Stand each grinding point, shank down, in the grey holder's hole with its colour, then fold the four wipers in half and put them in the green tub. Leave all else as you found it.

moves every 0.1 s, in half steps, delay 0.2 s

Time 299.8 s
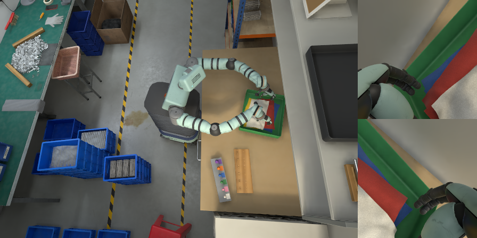C566 R600865392493600502596508472062t513502605i518577605m504577605e513834368 L614865440493600503404493528063t513498605i518423606m503423605e555841506

R441466506500500498500t500497500i500503500m500503500 L450468531500500498500e499488546
R439468506500500498500t500495500i500505500m500505500 L448470530500500498500t500504500i500496500m500495500
R439470506500500498500t500497500i500503500 L448470528t500503500i500497500
R439472506498500498500t500496500i500503500m500504500 L448472530498500500500t500503500i500497500m500496500
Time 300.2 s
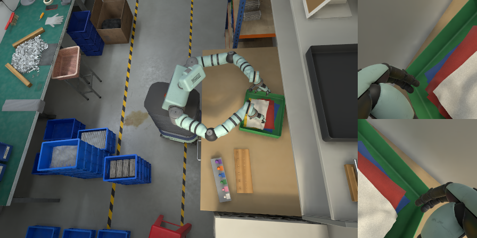C566 R588858393496600502596505472073t512496605i518582605m503582606e505829358 L603858446496600502404496528074t513504605i518417606m503418605e555837518

R439474506i500503500m500503500 L446476530t500503499i500498500
R437478506500500500500 L446480530500500500500
R436482503t500498500m500502500 L446482530500500498500i500499500m500498500
R436484503500500500500 L444482530
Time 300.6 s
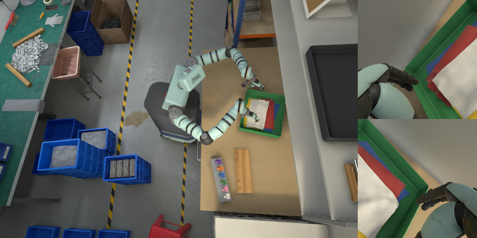C566 R574854394498600501596502472081t512493604i518587605m503586606e497825352 L592854453498600501404497528081t513508604i518414605m503414605e553833528

R435486505i500501500m500502500 L442484530t500501500i500498500
R435486505500500500500 L444486530500500500500
R435486505t500499500 L444486530t500501500m501499500
R435486505500500500500 L442486530t500501500
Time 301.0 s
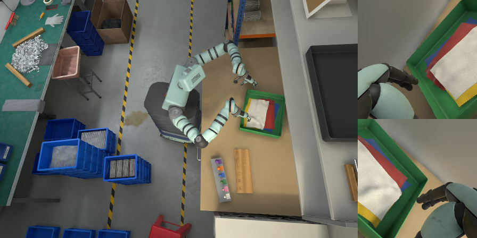C566 R560851395499600500596501471081t512492604i518587605m503588606e489821346 L580851459499600501404499528081t512509604i518413605m503413605e549829537

R437486506t501498499i500502499m500501499 L444486530500500500500i499499500m500498500
R444486504500500500500m500501500 L450486527
R452488505m500501500 L456488523
R466492504 L469490516
